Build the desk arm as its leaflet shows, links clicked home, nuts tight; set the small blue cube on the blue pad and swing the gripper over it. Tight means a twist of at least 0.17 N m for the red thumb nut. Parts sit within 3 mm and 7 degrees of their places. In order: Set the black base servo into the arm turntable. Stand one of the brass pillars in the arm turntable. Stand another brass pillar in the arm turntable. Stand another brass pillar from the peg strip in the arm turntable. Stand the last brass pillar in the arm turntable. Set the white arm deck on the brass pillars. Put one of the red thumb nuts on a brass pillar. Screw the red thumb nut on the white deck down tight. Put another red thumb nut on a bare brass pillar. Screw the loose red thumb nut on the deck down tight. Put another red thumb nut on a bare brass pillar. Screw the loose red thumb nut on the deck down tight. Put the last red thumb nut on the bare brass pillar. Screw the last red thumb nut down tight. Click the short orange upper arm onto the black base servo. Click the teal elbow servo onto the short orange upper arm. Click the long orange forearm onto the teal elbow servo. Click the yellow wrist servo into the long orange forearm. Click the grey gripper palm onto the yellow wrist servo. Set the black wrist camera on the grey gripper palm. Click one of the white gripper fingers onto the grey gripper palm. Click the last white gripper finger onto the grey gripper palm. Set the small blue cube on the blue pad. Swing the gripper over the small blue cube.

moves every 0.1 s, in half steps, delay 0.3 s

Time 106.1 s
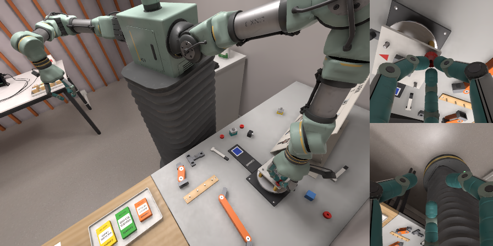C546 R339600415500600500566500575044t500470646i526515646m474515646e332542485 L561646314500600500520500402008t500512646i510494646m490494646e562519331

L500498502500368500500t500502501i501499501m499499501
L500498502500368500500
L500498502500368500500t500502501i502498501m498498501
L500496502500368500500t500497499i495502498m505502498
L500498502500368500500t500489494i486508491m514508491
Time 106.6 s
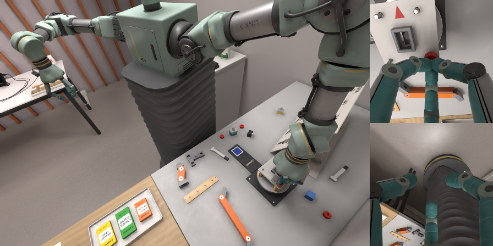C546 R339600415500600500566500575044t500470646i526515646m474515646e332542485 L561646314500600500593500463001t500509645i507496644m493496644e557518327

L502500502500368500500t500483490i479512484m521512484
L502506502500392500500t500487493i483509488m517509488
L500512502500434500500t500494497i491505495m509505495
L501514504500500502500t500501501i499500500m500501500
L501508504500570500500t500502501i501499501m498499501
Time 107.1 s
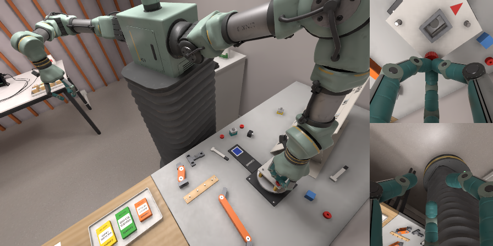C546 R339600415500600500566500575044t500470646i526515646m474515646e332542485 L561646314500600500582500558000t500507644i505497644m495497644e554518325

L500506502498620502500t500503501i502499501m498499501
L502506502500644500500t500498500i496503498m504502498
L502506502500650500500t500493497i490506494m511506494e518508511
L502506502500652500500t500489494i485509489m516509489
L500506500500656502500t500490495i486508491m515508491
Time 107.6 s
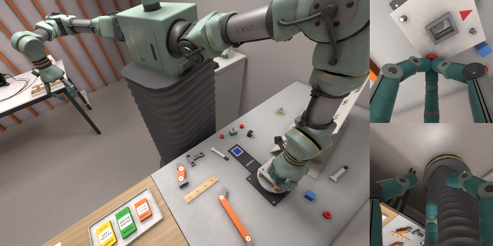C546 R339600416500600500566500575044t500470646i526515646m474515646e332542485 L561647314500600500593500536000t500508644i507496644m493497644e556519325

L500506500500662502500t500492496i488507492m513507492
L500504500500656500500i488507493m512507493
L500504502498654500500t500493496i489506493m511506493
L500506502500654500500t500494497i490506494
L500506502500654502500m510505494
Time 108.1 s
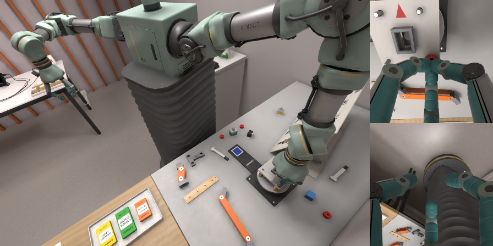C546 R339600415500600500566500575044t500470646i526515646m474515646e332542485 L561647314500600500573500432000t500507644i506497644m494497644e561520329

L500506502500654500500i491505495m509505495
L500506502500654502500t500495498
L500506502500654500500i492505495
L500506502500652500500m508504495
L500506502500652500500t500496498i492504496m508504496
